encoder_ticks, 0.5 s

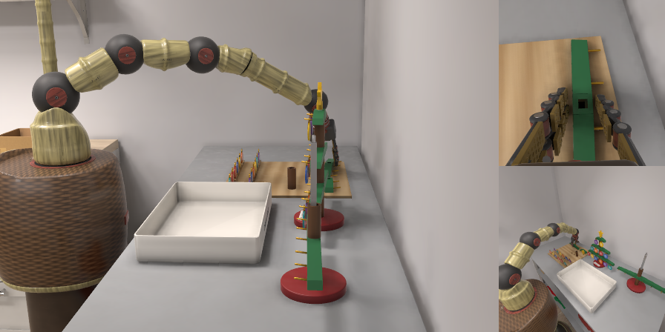R joints -15 62 20 37 33 42 -80, 886 336 886, 25 44 -86, 95 -30 12, 40. Torso joints 273. Base. Camera 472 -1615 1410, 6 96 -26, 100 -7 -3
1876,2756,2277,2469,2420,2529,1135,40,273,0,0,2048

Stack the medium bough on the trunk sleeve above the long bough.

1876,2759,2275,2468,2418,2530,1137,20,273,0,0,2048
